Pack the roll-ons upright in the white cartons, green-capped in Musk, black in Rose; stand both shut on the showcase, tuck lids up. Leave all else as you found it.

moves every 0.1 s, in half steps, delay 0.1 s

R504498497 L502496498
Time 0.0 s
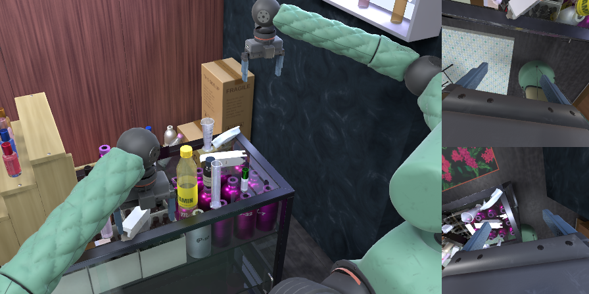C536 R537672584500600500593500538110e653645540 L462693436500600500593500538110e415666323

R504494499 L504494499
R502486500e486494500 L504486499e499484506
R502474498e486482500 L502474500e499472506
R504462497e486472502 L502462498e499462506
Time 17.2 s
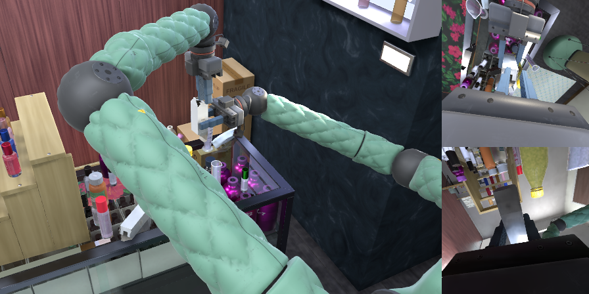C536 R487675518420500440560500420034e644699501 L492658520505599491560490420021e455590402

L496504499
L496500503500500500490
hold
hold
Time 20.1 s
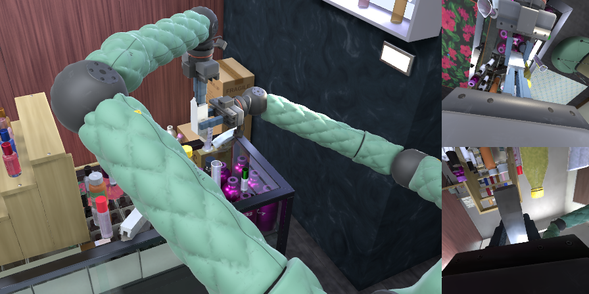C536 R487675519420500440560500420034e644699501 L490659521499600499560500420006e454588400

L502480498
L500468498498500502500
L497462494497500507500e523490521
L488472488494500511500
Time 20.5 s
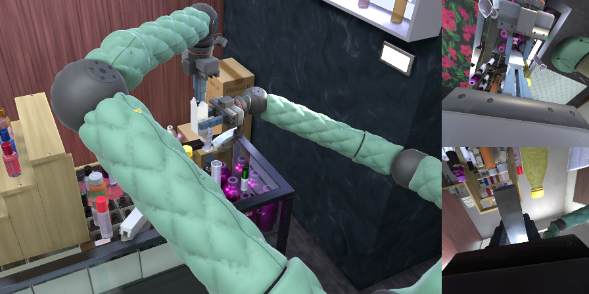C536 R487675519420500440560500420034e644699501 L489655521498600498560500420006e456586400

L479484481490500514500
L472496476488500516500
L473496478488500516500
L481506482490500514500
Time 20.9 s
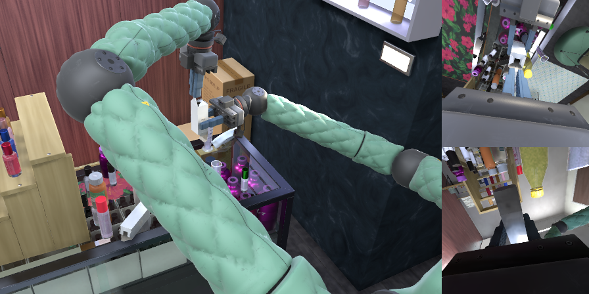C536 R487675519420500440560500420034e644699501 L485652517488599491560500420006e458582400

L490514489493500509500
L501518496497500505500e514514528
L508514503
L518508510
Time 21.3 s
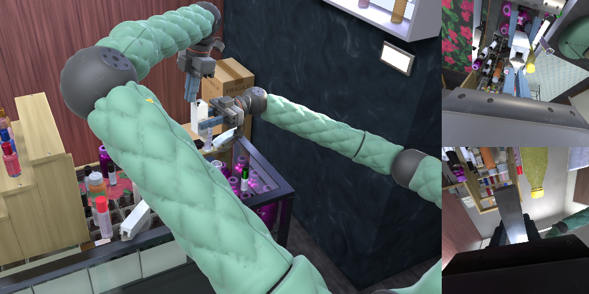C536 R487675519420500440560500420034e644699501 L483656516482597486560500420006e460582402

L524502515
L527498516
L525500517
L516506510502500498500
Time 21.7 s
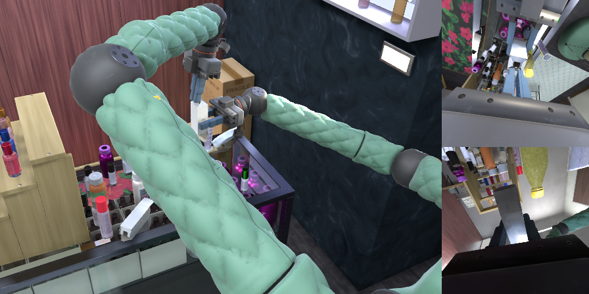C536 R487675519420500440560500420034e644699501 L488657520482597486560500420006e463583406

L506510501507500493500
L499508496514500482500e473528492
L497504494519500475500
L497500494515500480500
